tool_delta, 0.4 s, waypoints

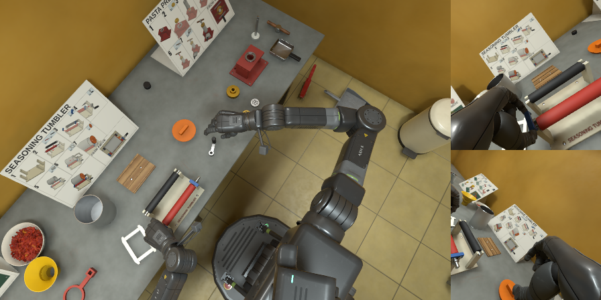R -40 984 351, -46 89 1, -89 -46 2, 31, tips 16 15 124, 15 79 125, 6 43 74, -10 40 66, -21 39 60. L -231 1103 48, -12 98 17, 80 19 -57, 19, tips 15 -24 124, 14 -70 125, 7 -45 62, -10 -43 56, -22 -42 51. Base. Camera 1225, -1 96 29, 100 1 0

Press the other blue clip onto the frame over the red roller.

R500500500500500500499t500500500i500500500m500500499r500500500l500500500 L500501504500499499485t502470490i505530489m500500501r500501500l500500500 B500500500
